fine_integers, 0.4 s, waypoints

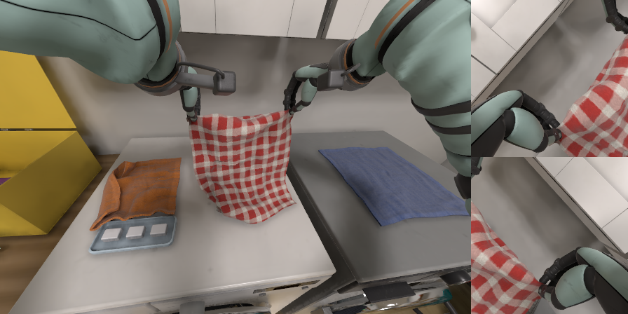R 556 -184 340, 29 6 -96, 94 16 29, 0, tips 13 37 102, 18 48 104, 3 47 103. L 539 23 340, 29 -3 -96, -95 10 -29, 0, tips 13 -35 103, 18 -46 105, 3 -46 104. Base. Head -8 22. Camera 246 -14 473, 76 -13 -63, -13 -99 4
55611,-18420,34050,18917,22477,3420,0,1274,3724,10200,1843,4776,10393,346,4726,10348,53941,2336,33985,-19620,21772,-3237,0,1326,-3531,10304,1754,-4638,10488,337,-4611,10435,0,0,0,-1386,3854

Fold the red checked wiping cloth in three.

55612,-18814,38624,18502,22017,4143,0,1432,4612,9821,1760,4063,10117,355,4641,10350,54814,2039,38683,-19590,21756,-3320,0,1406,-4726,9803,1670,-3834,10123,379,-4300,10322,-22,-54,-4,-1388,3854
